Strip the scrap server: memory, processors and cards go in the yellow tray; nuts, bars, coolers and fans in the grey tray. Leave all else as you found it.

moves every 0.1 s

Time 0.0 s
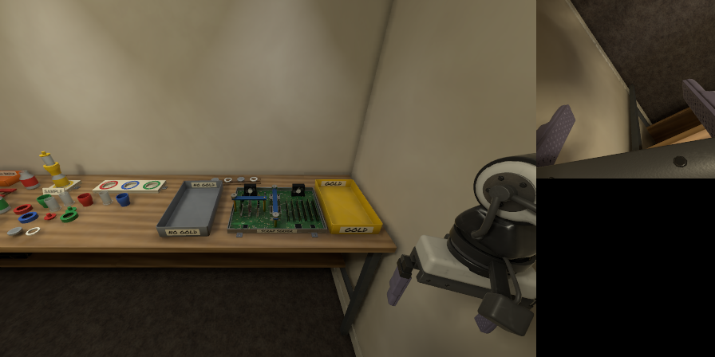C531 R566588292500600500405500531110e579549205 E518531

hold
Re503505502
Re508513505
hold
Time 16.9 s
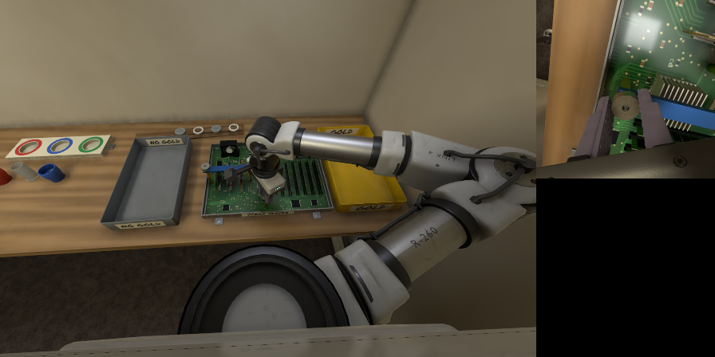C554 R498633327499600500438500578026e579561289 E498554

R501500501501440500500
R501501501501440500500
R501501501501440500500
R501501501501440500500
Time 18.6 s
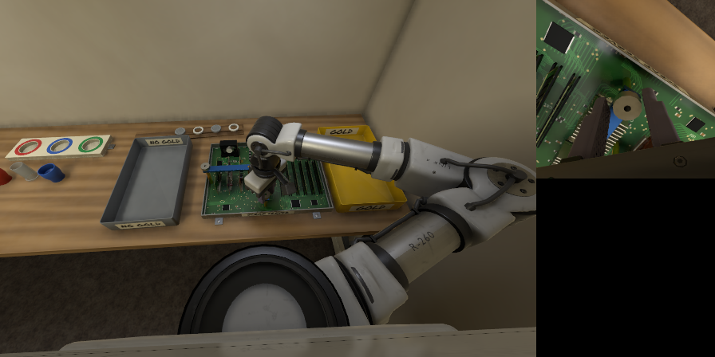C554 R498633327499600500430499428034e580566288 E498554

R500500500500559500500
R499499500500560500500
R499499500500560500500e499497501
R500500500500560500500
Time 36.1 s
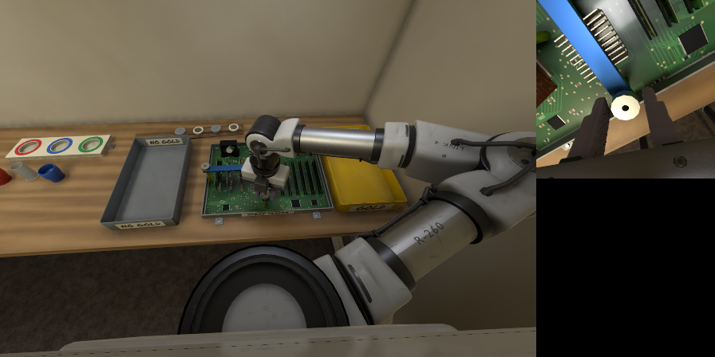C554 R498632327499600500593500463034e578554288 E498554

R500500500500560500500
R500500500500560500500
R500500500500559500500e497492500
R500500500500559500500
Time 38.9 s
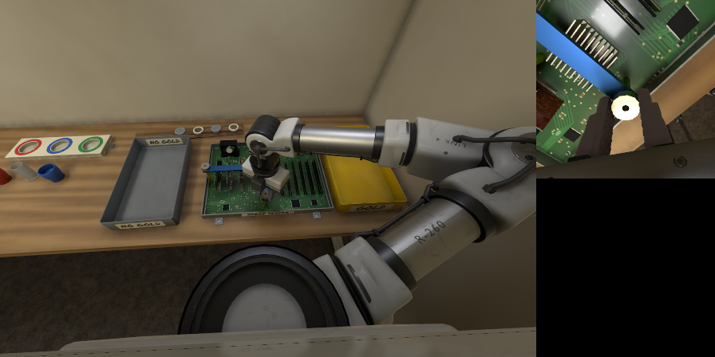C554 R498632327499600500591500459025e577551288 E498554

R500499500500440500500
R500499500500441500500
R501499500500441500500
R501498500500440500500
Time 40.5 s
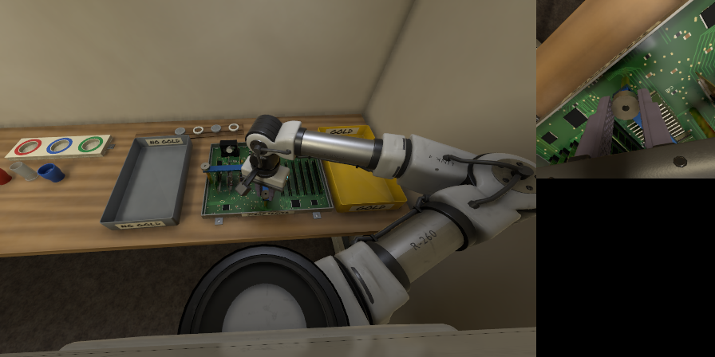C554 R498632327499600500404499527025e580563288 E498554

R501497501501441499500
R501497501500441500500
R501497501500441500500
R501497501501440500500
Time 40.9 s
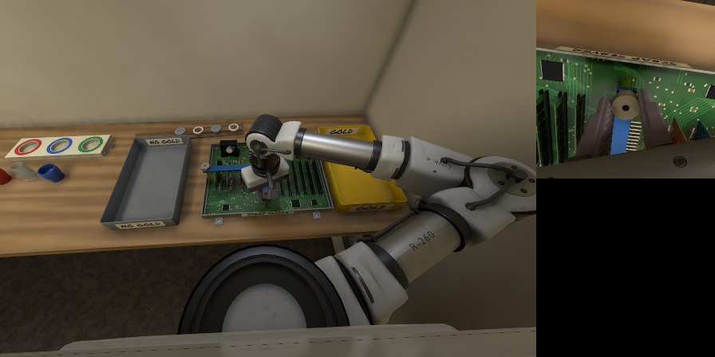C554 R498632327499600499414499448025e580565288 E498554

R501497501501444500500
R500498500501463500500
hold
R500500500
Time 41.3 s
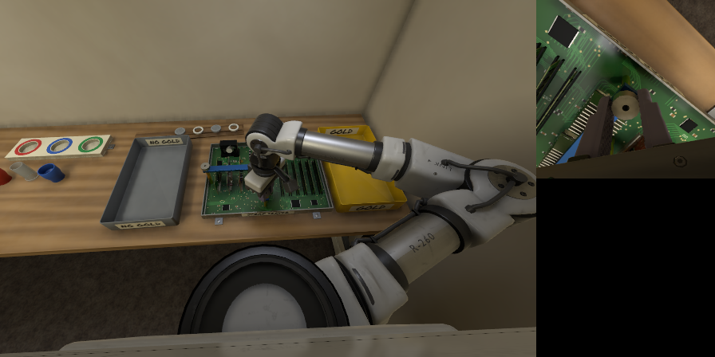C554 R498631327499600500444500417025e580566288 E498554

hold
hold
R500492500500500500490
R497484500
R487479499500505499500
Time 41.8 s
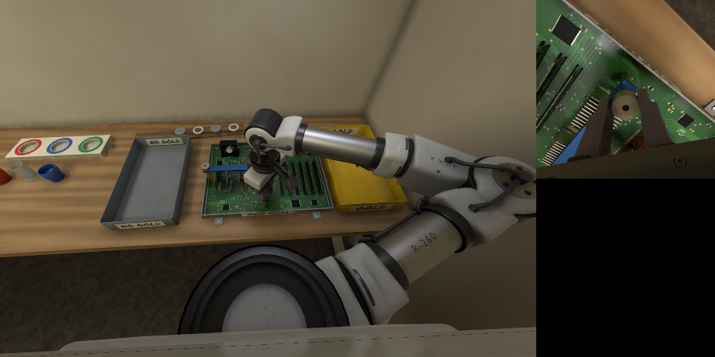C554 R497627327499600501443500418025e580565288 E498554

R474480498499510499500
R460487497499515500500
R451494496500518500500
R446499496500519500500e461493549
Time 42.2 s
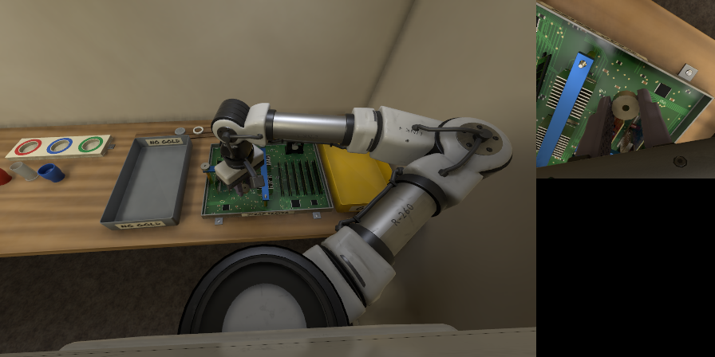C554 R481623326501600500427501432025e571559302 E498554

R444500496500519500500
R445501496500519501500
R445501495500519501500
R445500496500519501500
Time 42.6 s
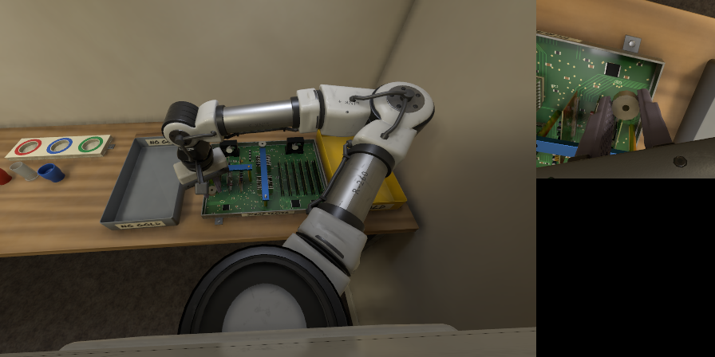C554 R459623324500600499412500453025e552556320 E498554

R445500496500519500500
R446503496500519500500
R446506496500519501500
R447512496500519501500
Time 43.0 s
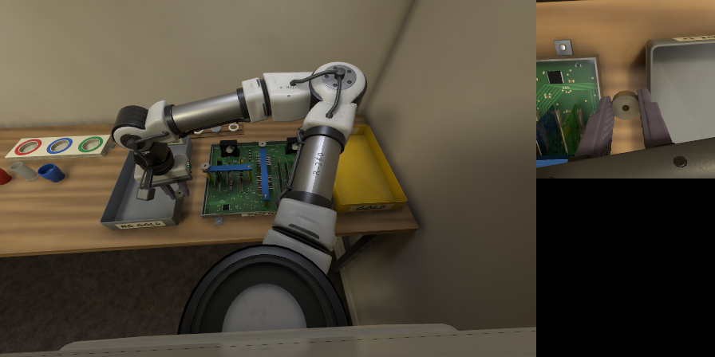C554 R437625322501600499402500478025e529554331 E498554

R450518496500519501500
R459529497500519501500
R470536498500518501500
R483539499500515501500
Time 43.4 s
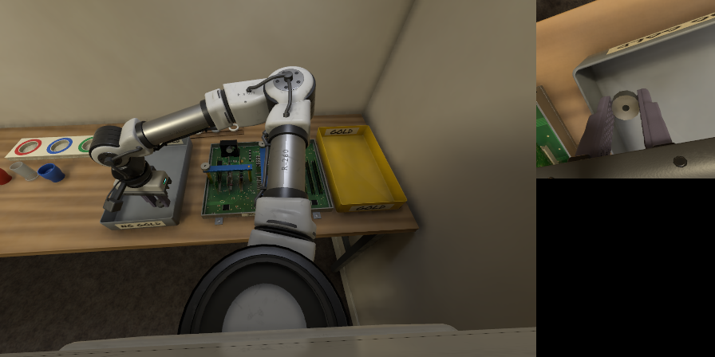C554 R422637321500600499400500503025e510558337 E498554

R493536500500512500500
R499526501500507500500
R500516501501503500510
R500507500501500500507
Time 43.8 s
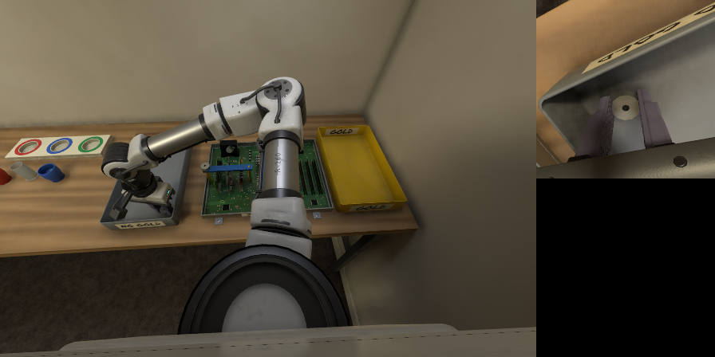C554 R421647321500600499401501512025e507564338 E498554

hold
hold
hold
hold
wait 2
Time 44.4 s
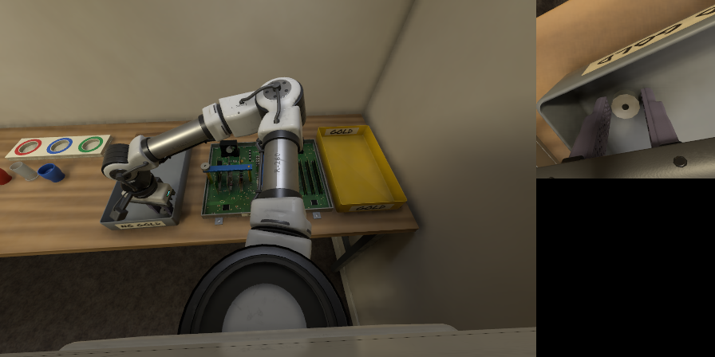C554 R421647321500600500401500511032e507564338 E498554

R500490500
R501479500499502500500
R501467500500508500500
R503461501500514500500
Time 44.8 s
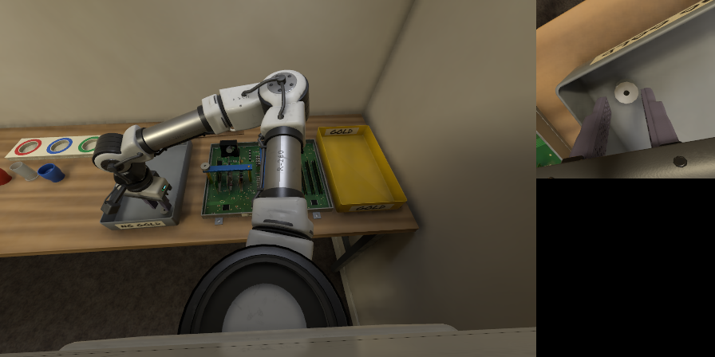C554 R421638321500600499402500518032e508560337 E498554

R508460506500519500500
R515463511500520500503
R522470517500520500500
R528477521500520500500
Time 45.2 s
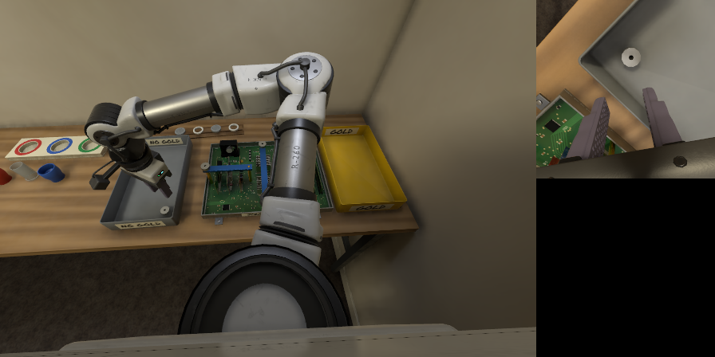C554 R428624326500600500410500544035e516551334 E498554

R532485524499521500500
R534491526500521500500
R534495527500520499500
R534498527500520499500
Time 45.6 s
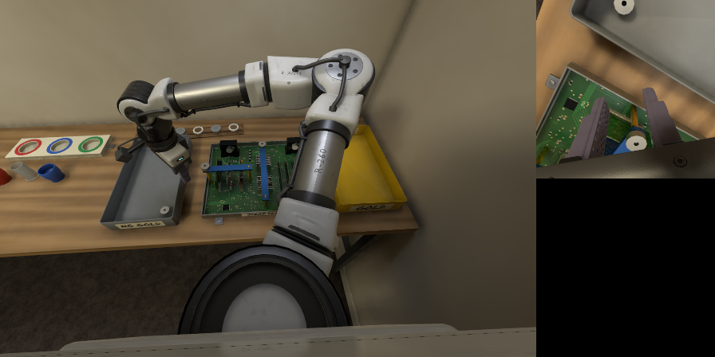C554 R441620337500600499427500568035e529548329 E498554

R534500527500520500500
R535500527500521500503
R535500527500520500500
R534500527500520500500
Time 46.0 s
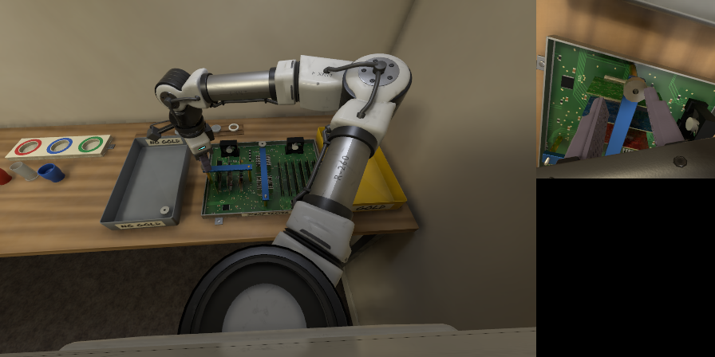C554 R455620348500600499449500586038e541548324 E498554

R534501527500520500500
R534500527500521499500
R535500527500520499500
R535500527501520500500
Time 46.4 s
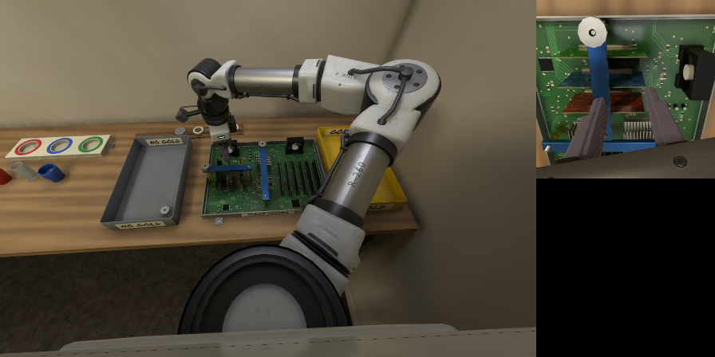C554 R469620359500600499475501597038e548547319 E498554

R535500528501520500500
R534500527500521500500
R534500527500520500500
R534501527500520500500
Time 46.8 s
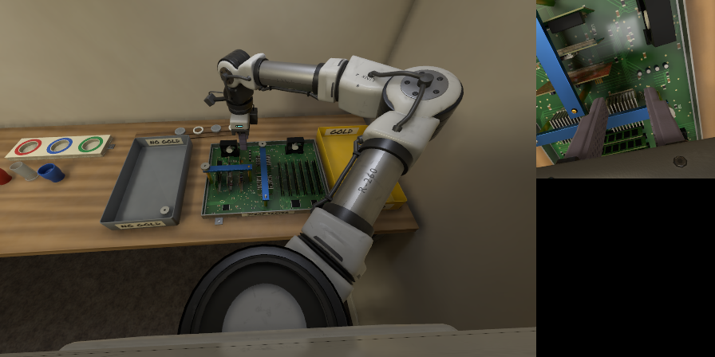C554 R483620369500600499503501600038e554548315 E498554

R534502527500520500500
R532505525500519499500
R523509518501514499500
R512510510501508500500
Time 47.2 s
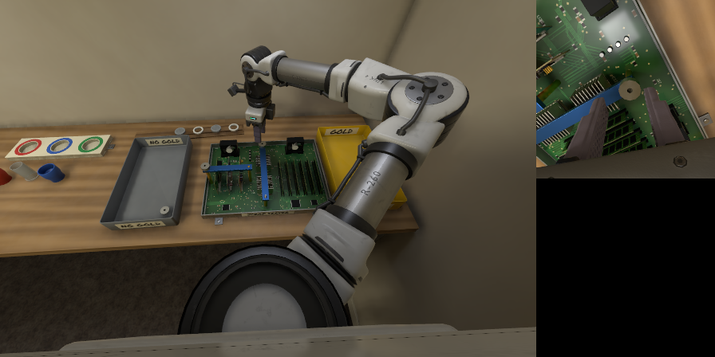C554 R494623378500600500526500597038e556549314 E498554

R504508504
R501503501
hold
hold
hold
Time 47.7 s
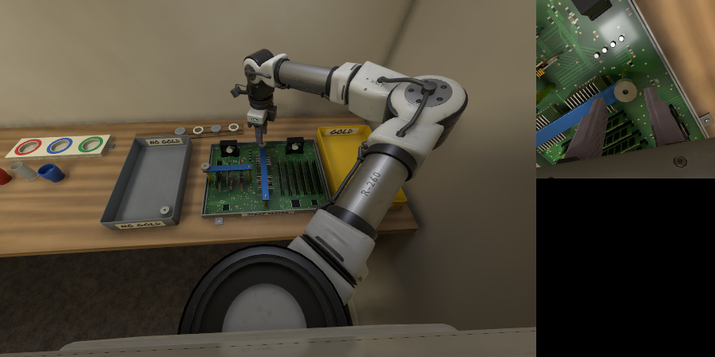C554 R495624379500600500527500596038e557550314 E498554

R501507499
R502514499499500499500
R502520499
R500519500
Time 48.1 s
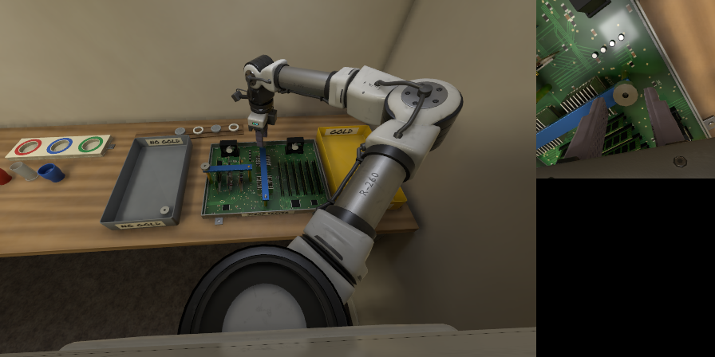C554 R495629378501600499527501596038e557552314 E498554

R500516500
R500510500
R500505500
hold
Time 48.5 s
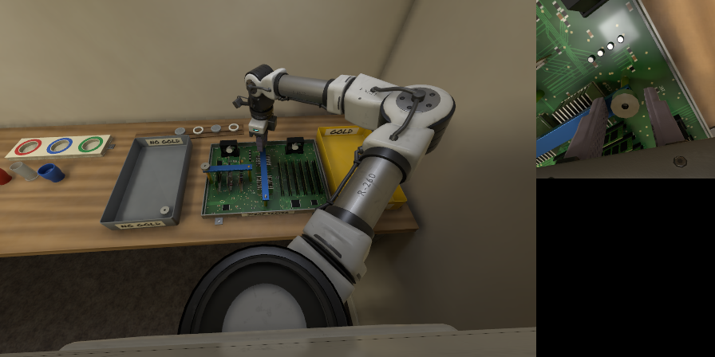C554 R495634378501600499527501596038e557554315 E498554

hold
R500500500500500500481
hold
hold
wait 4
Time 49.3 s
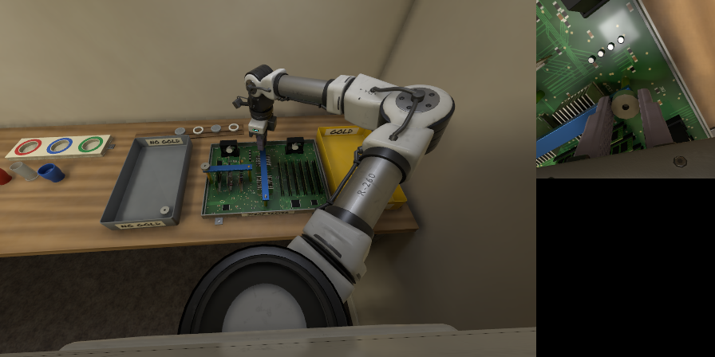C554 R495634378501600499527501596026e557554315 E498554

hold
hold
R500500500500500500493
R500500500500500500504
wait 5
R500500500500477500500
R500500500500454500500
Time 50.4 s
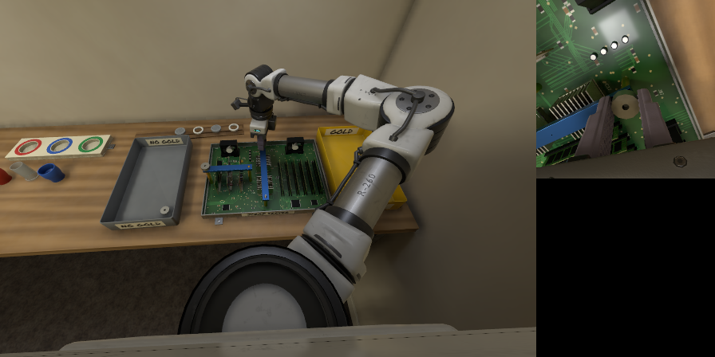C554 R495634378501600499509501600025e557555315 E498554

R500500500500441500500
R500500500500440500500
R500500500500440501500
R500500500500440501500
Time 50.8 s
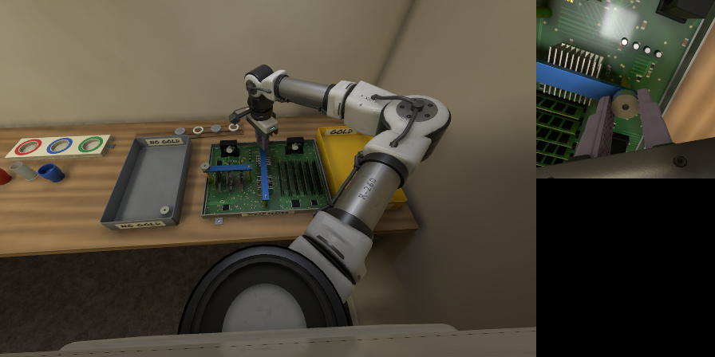C554 R495634378500600499433501574025e558559315 E498554

R501500500500440500500
R501500500500440500500
R501500500500440500500
R500500500500440500500
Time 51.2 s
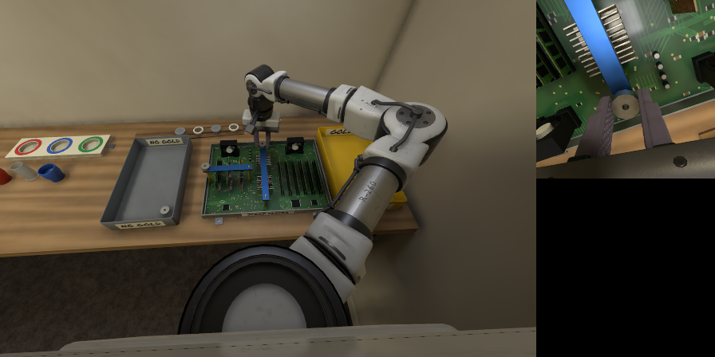C554 R495633378501600499400501500025e559562315 E498554

R500500500500439500500
R500500500500443500510
R501500500500463500509
R501500500500484500500
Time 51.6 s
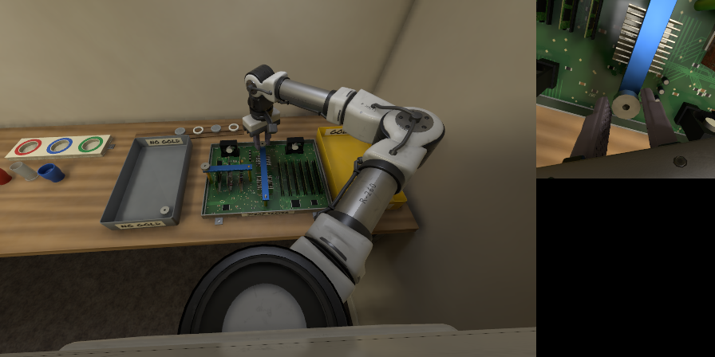C554 R495633378501600499420500440035e559564315 E498554

R500500500
hold
hold
hold
R500500500500524500500
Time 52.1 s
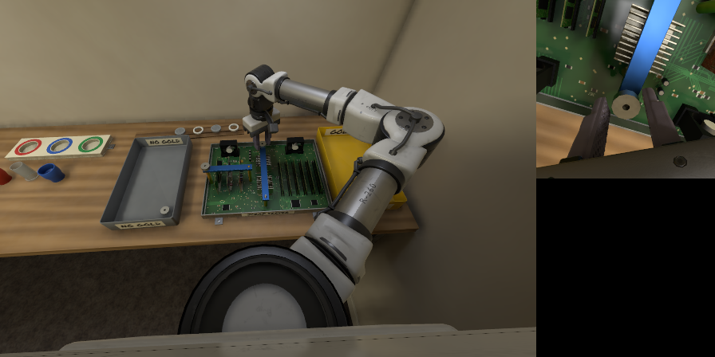C554 R495633378501600499420500439034e559564315 E498554

R500500500500547500500
R500500500500559500500
R500500500500559500500
R500500500500560500500
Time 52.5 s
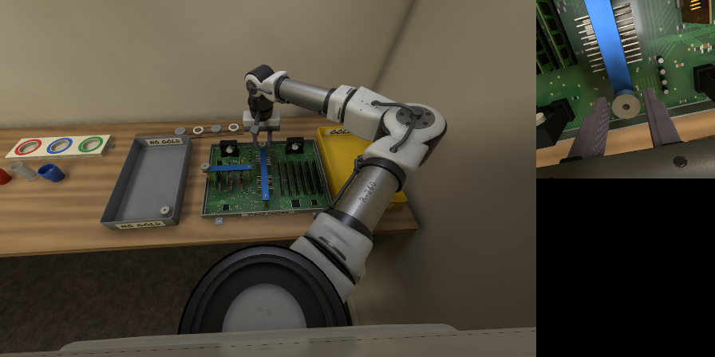C554 R495634378501600499400501506034e559562315 E498554

R500500500500560500500
R500500500500560500500
R500500500500560500500
R500500500500560500500
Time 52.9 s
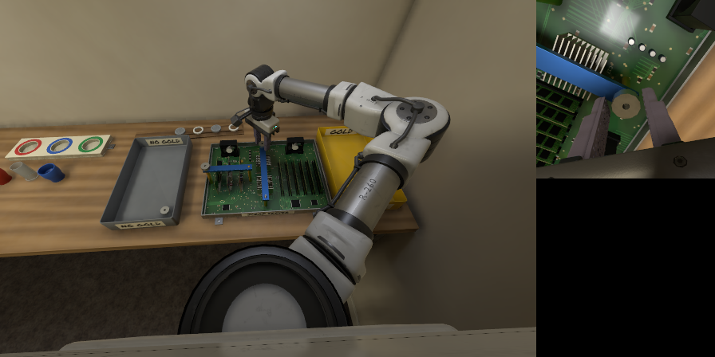C554 R495634378501600499437501578034e558559315 E498554

R500500500500560500500
R499500500500560500500
R499500500500560500500
R500500500500559500500
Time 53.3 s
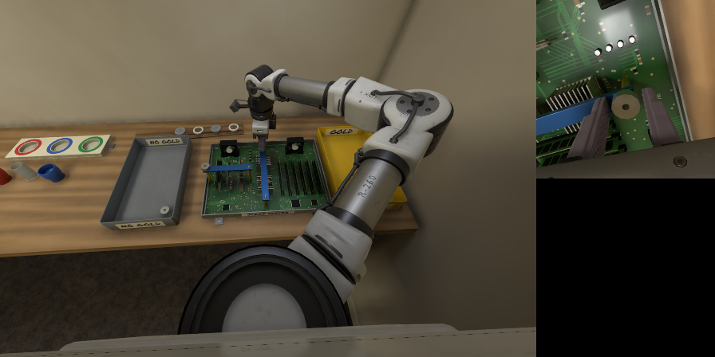C554 R495634378500600499515501599034e557556315 E498554

R500500500500559500500
R500500500500560500500
R500500500500560500500
R500500500500560500500
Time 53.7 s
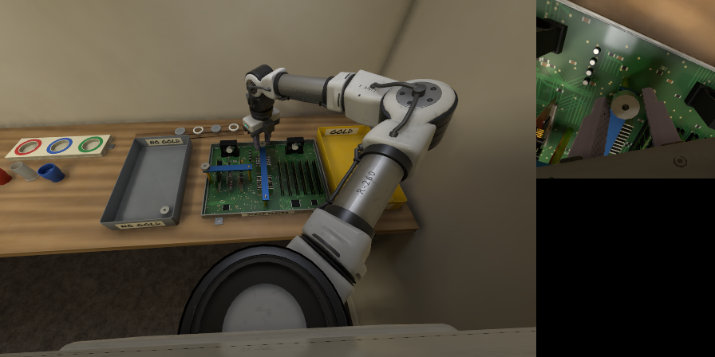C554 R495634378500600499583500556034e556552315 E498554

R500500500500560499500
R499500500500560499500
R500500500500560500500e497493500
R500500500500560500500e502504500
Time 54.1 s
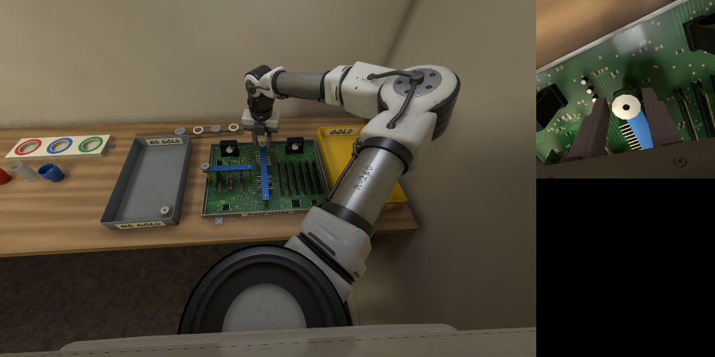C554 R495634378501600499597499477034e554547315 E498554

R500500500500560500500
R500501500500560500500
R500499500500559500500e501499499
R500500499500560500500e503505500
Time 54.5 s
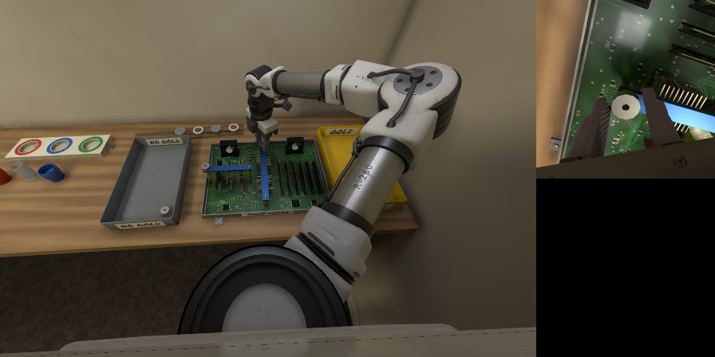C554 R495634378500600499549499413034e554547315 E498554

R500500500500560500500
R500500500500560500500
R500499500500556500500
R500500500500537500500
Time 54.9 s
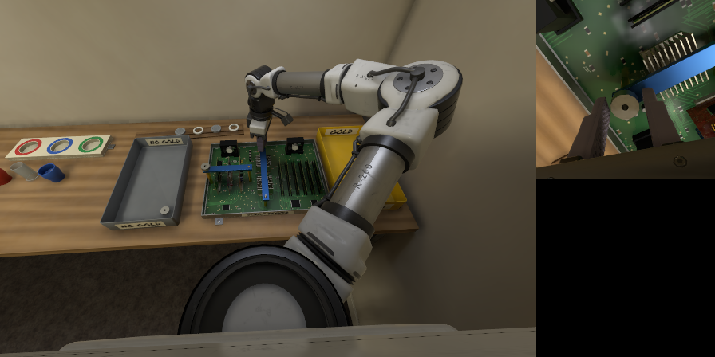C554 R495634378500600500470500405034e553545315 E498554

hold
hold
R500500500500500500485
hold
R500500500
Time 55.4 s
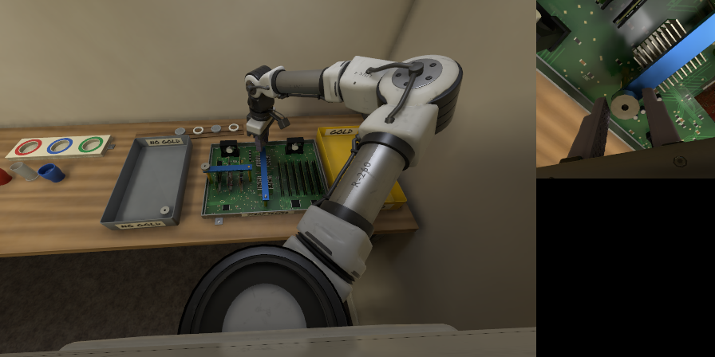C554 R495634378500600499457500410034e552544315 E498554

hold
hold
hold
R500500500500500500493
R500500500500500500504
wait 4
R500500500500477500500
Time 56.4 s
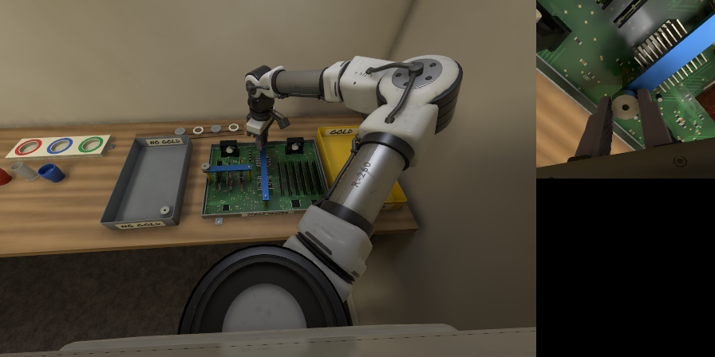C554 R495634378500600499459500409025e552544315 E498554

R500500500500454500500
R500500500500441500500
R500500500500441500500
R500500500500441500500
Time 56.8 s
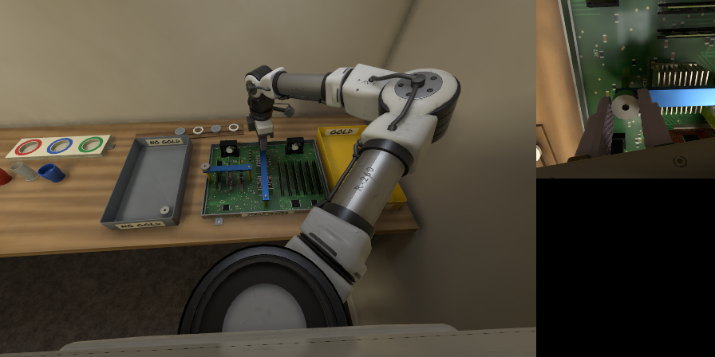C554 R495634378500600499536499407025e554548315 E498554

R500500500500441500500
R500500500500440500500
R500500500500440500500
R500500500500440500500
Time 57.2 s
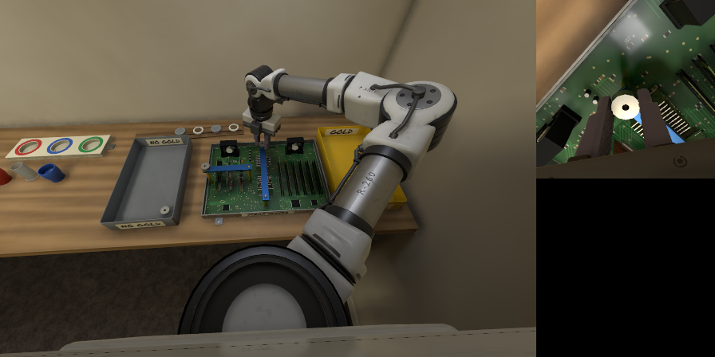C554 R495634378500600499593499463025e556553315 E498554

R500500500500441500500
R500500500500441500500
R500500500500440500500
R500500500500440500500
